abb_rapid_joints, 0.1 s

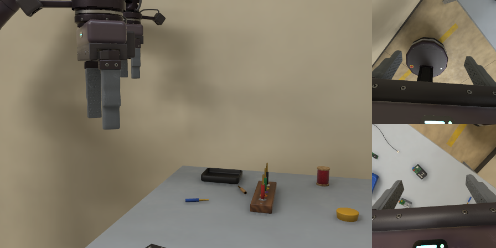R joints 11 137 -17 105 -74 44 100, 343 -510 201, 0 0 -100, 0 100 0, 110. L joints 139 -9 -123 66 -77 60 157, 503 -45 250, 0 0 -100, 0 -100 0, 110. Torso joints 644. Camera 244 -1044 265, 38 91 -14, 92 -39 0
T_ROB_R: MoveAbsJ [10.6,137.3,-16.9,105.0,-73.5,43.8,99.8], vmax, fine, tool0;
T_ROB_R: g_MoveTo 110.0;
T_ROB_L: MoveAbsJ [139.4,-9.1,-123.1,65.7,-77.3,60.5,156.5], vmax, fine, tool0;
T_ROB_L: g_MoveTo 110.0;
Set_torso [643.8];

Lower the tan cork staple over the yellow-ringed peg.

T_ROB_R: MoveAbsJ [10.6,137.2,-16.9,105.1,-73.6,43.8,99.8], vmax, fine, tool0;
T_ROB_R: g_MoveTo 70.0;
T_ROB_L: MoveAbsJ [139.5,-9.2,-123.3,65.5,-77.4,60.8,156.2], vmax, fine, tool0;
